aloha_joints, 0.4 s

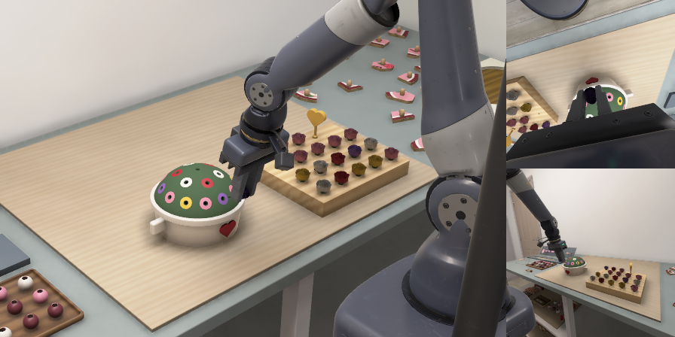R joints -16 24 111 -6 31 -162, 438 96 134, 24 1 -97, -5 100 0, 21. Torso joints 530. Base. Camera -461 935 881, 63 -60 -50, -68 -74 3
[-0.279, 0.420, 1.939, -0.107, 0.544, -2.823, 0.19, 0.530, 0.000, 0.000, 0.000]

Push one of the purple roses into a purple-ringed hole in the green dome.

[-0.267, 0.491, 1.890, -0.105, 0.521, -2.835, 0.13, 0.530, 0.000, 0.000, 0.000]
